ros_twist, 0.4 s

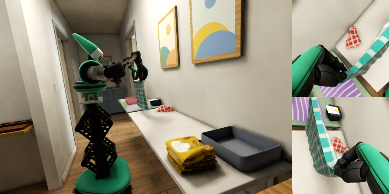R 420 -164 363, -10 -11 -99, 69 71 -15, 0, tips 16 42 125, 21 52 126, 6 50 126, -13 47 121, -28 49 109. L 417 97 363, -19 5 -98, -95 24 20, 0, tips 15 -40 125, 21 -52 126, 3 -49 125, -13 -47 122, -28 -49 109. Base. Camera 97 -1393 408, 27 95 -16, 95 -29 -9

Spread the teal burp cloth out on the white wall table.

right_twist: {linear: {x: 0.001, y: 0.038, z: -0.001}, angular: {x: 0.00, y: 0.00, z: 0.00}}
right_gripper: {position: 0.000}
right_thumb: {thumb_x: 0.000, thumb_y: 0.000, thumb_z: 0.000}
right_index: {index_x: 0.000, index_y: 0.000, index_z: 0.000}
right_middle: {middle_x: 0.000, middle_y: 0.000, middle_z: 0.000}
right_ring: {ring_x: 0.000, ring_y: 0.000, ring_z: 0.000}
right_little: {little_x: 0.000, little_y: 0.000, little_z: 0.000}
left_twist: {linear: {x: 0.002, y: 0.028, z: -0.002}, angular: {x: 0.00, y: 0.00, z: -0.05}}
left_gripper: {position: 0.000}
left_thumb: {thumb_x: 0.000, thumb_y: 0.000, thumb_z: 0.000}
left_index: {index_x: 0.000, index_y: 0.000, index_z: 0.000}
left_middle: {middle_x: 0.000, middle_y: 0.000, middle_z: 0.000}
left_ring: {ring_x: 0.000, ring_y: 0.000, ring_z: 0.000}
left_little: {little_x: 0.000, little_y: 0.000, little_z: 0.000}
cmd_vel: {linear: {x: 0.000, y: 0.000}, angular: {z: 0.000}}
